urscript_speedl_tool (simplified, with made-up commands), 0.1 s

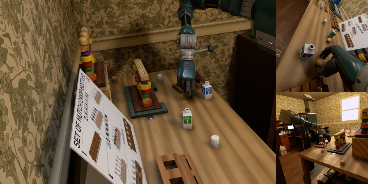R 177 545 1020, -1 100 0, -19 -1 -98, 41, tips 15 19 125, 24 74 125, 6 74 125, -10 40 66, -21 39 59. Base. Camera 572, -5 45 89, 100 10 0

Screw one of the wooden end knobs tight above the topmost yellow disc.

speedl(in_tool([0.004, 0.000, 0.023, 0.00, 0.00, 0.00]), a=5)
rq_move(170)
set_thumb([0.000, 0.010, 0.000])
set_index([0.000, -0.010, 0.000])
set_middle([0.000, -0.015, 0.000])
set_ring([0.000, 0.000, 0.000])
set_little([0.000, 0.000, 0.000])
set_base([0.000, 0.000, 0.00])
